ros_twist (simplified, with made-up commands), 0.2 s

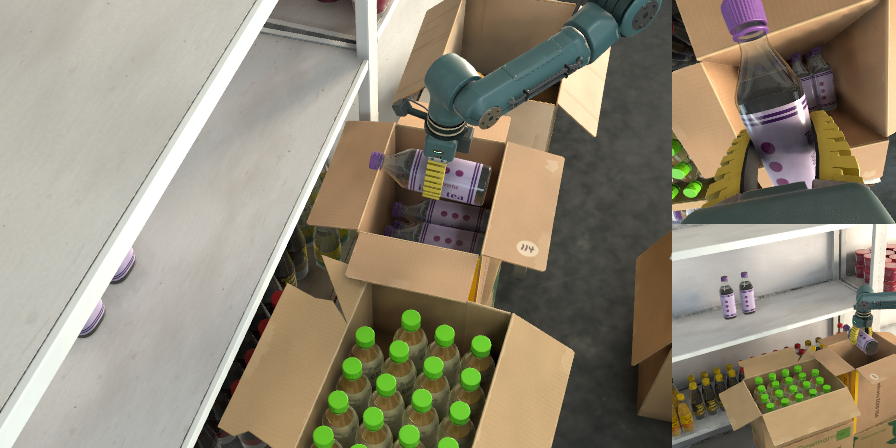R 193 155 913, 6 0 -100, 10 -100 0, 61. Base. Camera -78 1123 2057, 27 -55 -79, -92 -39 -5

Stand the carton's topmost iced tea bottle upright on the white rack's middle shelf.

twist: {linear: {x: 0.062, y: 0.031, z: 0.163}, angular: {x: 0.04, y: -0.64, z: -0.04}}
gripper: {position: 0.052}
cmd_vel: {linear: {x: 0.000, y: 0.000}, angular: {z: 0.00}}
